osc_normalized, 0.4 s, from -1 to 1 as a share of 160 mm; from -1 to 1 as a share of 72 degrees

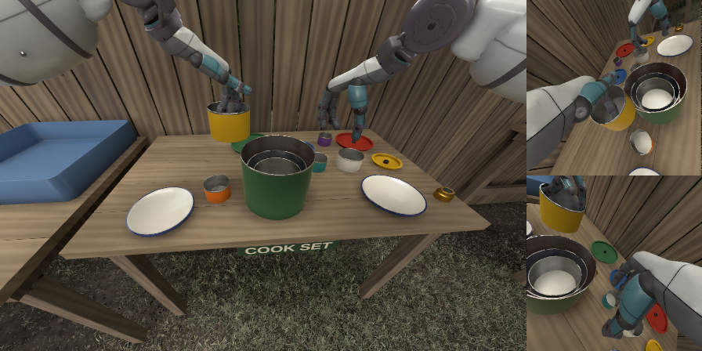R 718 -239 235, 0 0 -100, 90 43 0, 66, tips 15 -4 152, 30 96 155, 6 68 154. L 716 92 279, -6 8 -99, -71 70 10, 0, tips 73 -128 91, 30 -67 151, 8 -154 149. Base. Head -4 39. Camera 264 -6 438, 77 -5 -63, -7 -100 0

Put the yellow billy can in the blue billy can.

[0.000, 0.000, 0.000, 0.000, 0.000, 0.000, -0.10, 0.000, 0.000, 0.000, 0.000, 0.000, 0.000, 0.000, 0.000, 0.000, -0.266, -0.511, 0.007, 0.000, 0.000, 0.000, 1.00, 0.000, 0.000, 0.000, 0.000, 0.000, 0.000, -0.029, -0.008, 0.000, 0.000, 0.000, 0.000, 0.000, 0.000]
